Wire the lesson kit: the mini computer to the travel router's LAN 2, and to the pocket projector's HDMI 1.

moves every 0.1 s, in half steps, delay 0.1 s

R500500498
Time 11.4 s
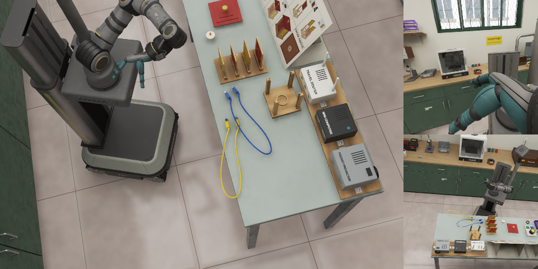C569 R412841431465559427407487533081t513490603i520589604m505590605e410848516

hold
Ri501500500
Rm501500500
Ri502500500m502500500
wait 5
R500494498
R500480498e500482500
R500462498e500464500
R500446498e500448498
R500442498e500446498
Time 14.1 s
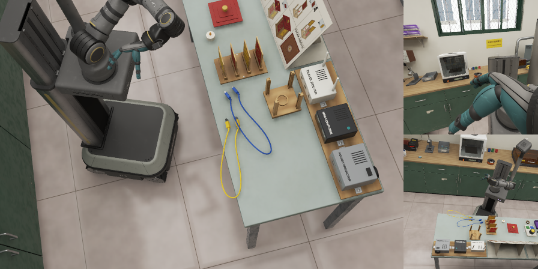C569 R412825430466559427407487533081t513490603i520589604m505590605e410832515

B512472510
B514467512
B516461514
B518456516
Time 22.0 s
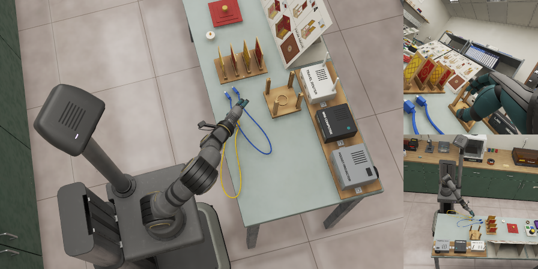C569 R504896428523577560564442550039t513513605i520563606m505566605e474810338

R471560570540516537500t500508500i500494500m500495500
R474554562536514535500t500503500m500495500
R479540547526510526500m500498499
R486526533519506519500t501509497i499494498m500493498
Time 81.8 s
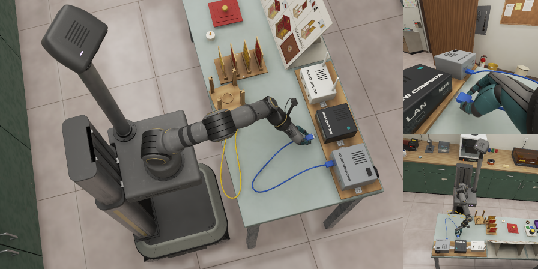C569 R568914403561578516526499404008t513525604i513554605m506538553e489826382

hold
hold
R500500498
hold
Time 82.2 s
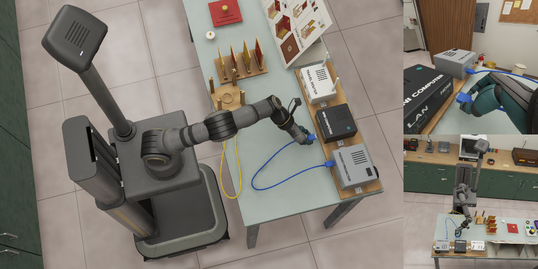C569 R569915403561578515525500403008t513525604i513554605m506538553e489827382

hold
hold
R510502503500502506500
R518504505499502510500
R524504506499502510500
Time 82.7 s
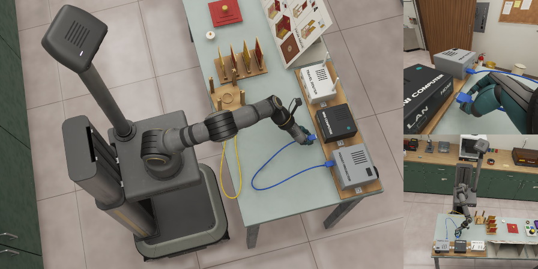C569 R570915403559579515524500403008t513525604i513554605m506538553e490828382

R520502503499500508500
R512500503500500504500
hold
hold
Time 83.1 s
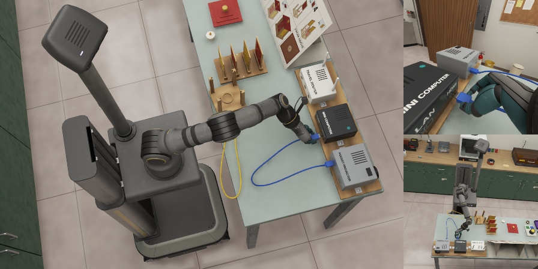C569 R573916404556582514524500403008t513525604i513554605m506538553e491831382

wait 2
R504498498
R508500499
R510500499498500502500
R510502501
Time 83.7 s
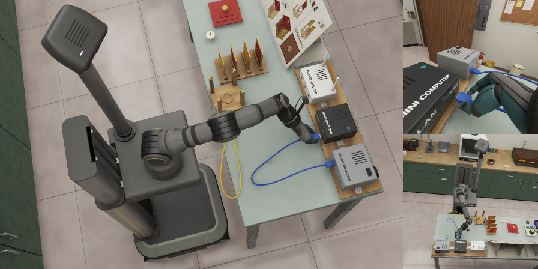C569 R574916404556582514524500403008t513525604i513554605m506538553e491831382

R510502501
R510502501
R510500501
R510500501t502509498i501492498
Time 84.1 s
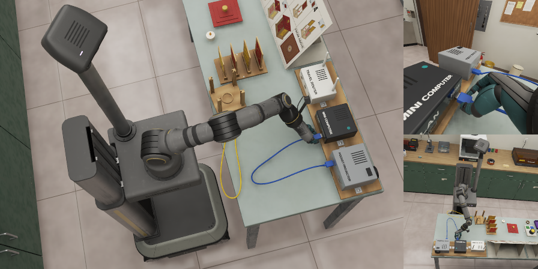C569 R575916404555582513524500403008t513525604i513554605m506538553e492832383

Rt502510497i501490497
Rt503512497i502488497
R504498500t503513496i502487496
Rt504515496i503485496
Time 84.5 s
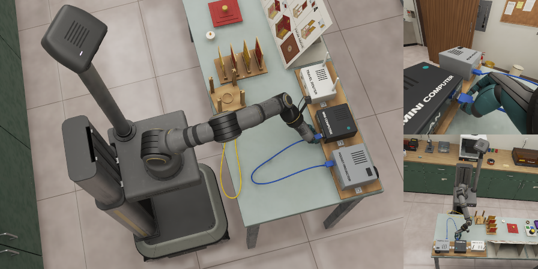C569 R576916404555582513524500403008t512526604i513554605m506538553e493833383

Rt504515495i503485495
hold
Ri502484494
hold
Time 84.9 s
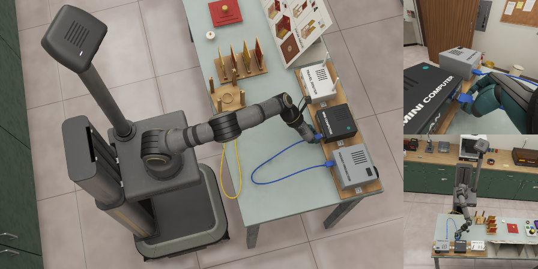C569 R576916404555582513524499403007t512526604i514554605m506538553e492833383

hold
R502500502502506500500t506523491i504478491
R502500504502510502500t506527488i505474488
R502500504504514502500
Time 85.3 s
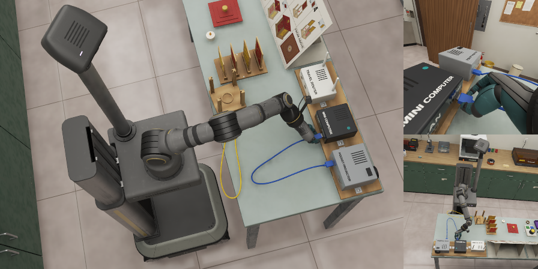C569 R576916404555582512522500402007t512526604i513554605m506538553e493833383

R502500502504512502500
R506500502506510502500i505473488
R510498501506506502500
R512498503506508500500
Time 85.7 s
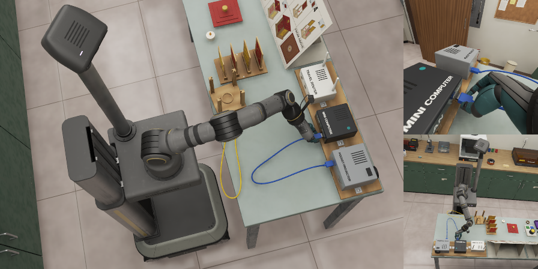C569 R576916405554583511515503401006t512527604i513554605m506538553e493835384

R512498503506510500500
R514502505504506500500
R514500503502498500500
R514500503t509525489i505472487
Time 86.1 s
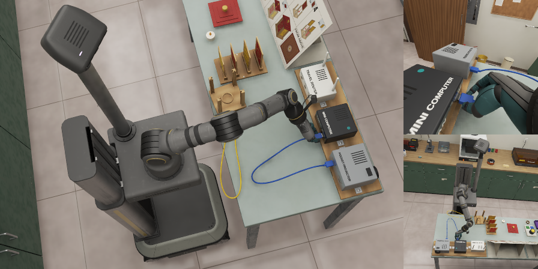C569 R577916405554583510510506401006t510528603i513554605m506538553e494836385

R514500503502500500500
R514502505
hold
hold
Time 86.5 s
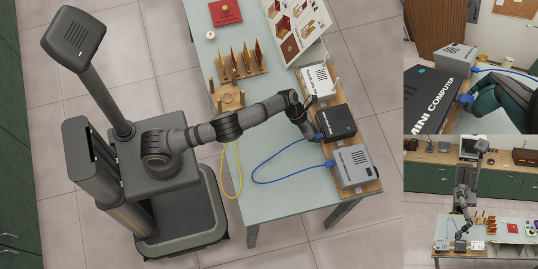C569 R577916405554584511511506401006t509528603i513554605m506538553e494837385

R512502503t511525489
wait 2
Rt506513496i502485495
Rt499500500i500499500
Rt500499500i500501500
Rt501498500i500501500
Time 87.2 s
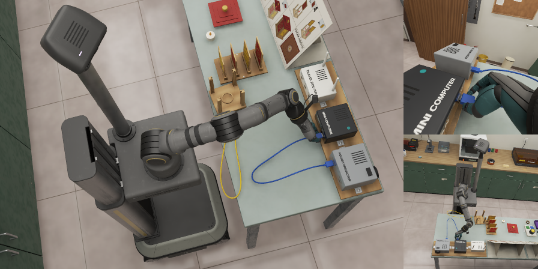C569 R578916405554583511511506401007t508527603i512556605m506538553e494837385

Rt501498500i500501500
Rt501498500i500502500
Rt502494501i500504500m500499503
Rt503494501m500499506
Ri501501500m500499506
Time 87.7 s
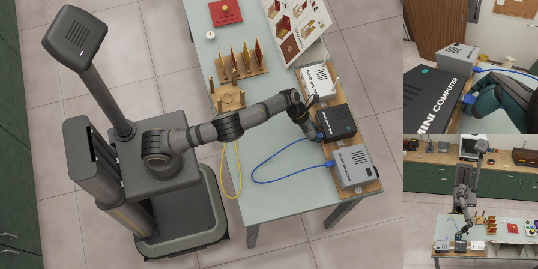C569 R579916405554583511511506401011t509524603i512558606m506538553e494837385

Rm500500505
R498498498t501499500i500499500m500500504
R494498498
R492496495
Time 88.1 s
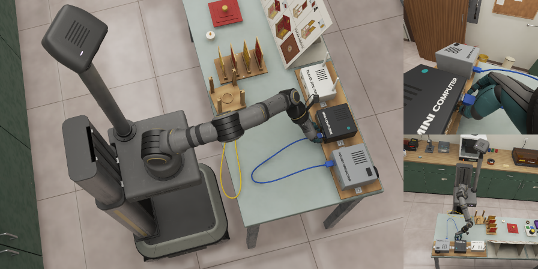C569 R579916405554583511511506401017t512519604i513560606m506536561e494837385

hold
R496500498
R494500498498498498500
R488500495496494494500
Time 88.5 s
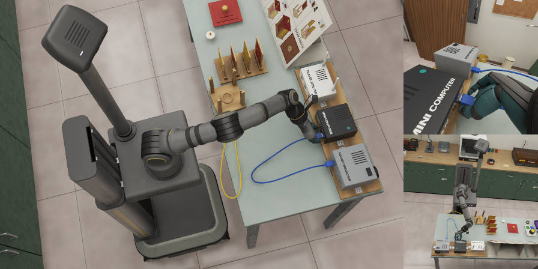C569 R578916405554583511511506401017t512519604i513560606m506536562e494836384

R482500493497490490500
R478502492497488486500
R475502490495486486500
R476502492495488488500
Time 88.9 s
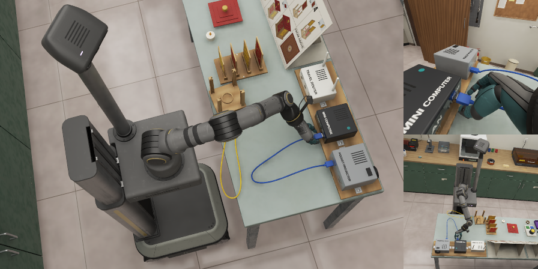C569 R575916404558580513516504401017t512519604i513560606m506536562e492833384

R480502495497490490500
R488502495498494494500
hold
R498500498
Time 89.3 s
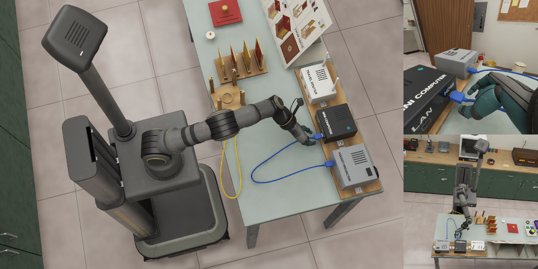C569 R572916403563576515523500403017t512519604i513560606m506536562e491829383

hold
Rm499501501
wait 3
R502502500t500505500i500493500
R502506500t501511500i501489500
Rt501503500i501496499m501500500
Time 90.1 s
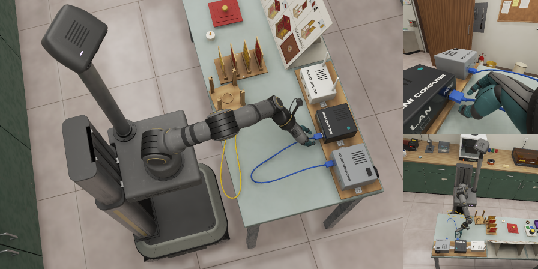C569 R571916403563576515524500403013t512521604i513557606m505537562e490829383

Rt501506499i501494498m501500497
R502500498t500502500i500497500m500499500
Rm500500501
Rt499502501
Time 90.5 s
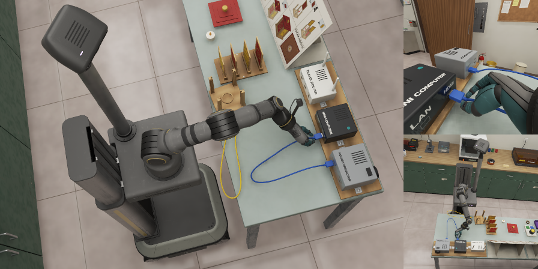C569 R572917403563576515524500403004t513527604i514550605m505537561e491830383

Rt500502499i500498499
Rt500506498i501494498m500500498
Rt500501500i499500500m500500501
R502500500i500501501
R504500500t500500501i500499500m500500501
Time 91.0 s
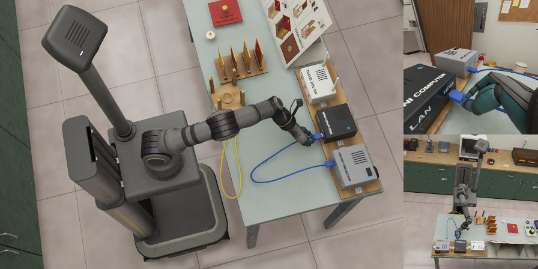C569 R572917403563576515524500403000t513531604i514548605m505537561e491830383

R506500500t500504499i501494498m500500498
R506500500t499500500i500501500m499500500
Rt500499500i500501500
Rm500500501
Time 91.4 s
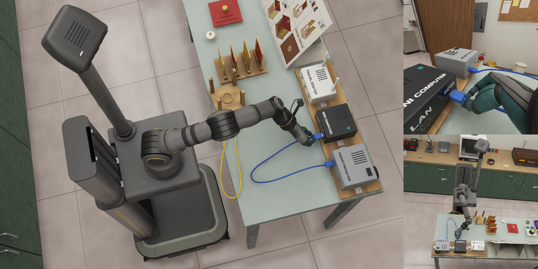C569 R572917403563577515523500403000t513530604i513548605m505537561e491830383

Ri500501500m500500501
hold
Ri500501501
Rt500502500i499502500
R506496502t500504500i500501500
R508496505i500501500
R510494507t501505500
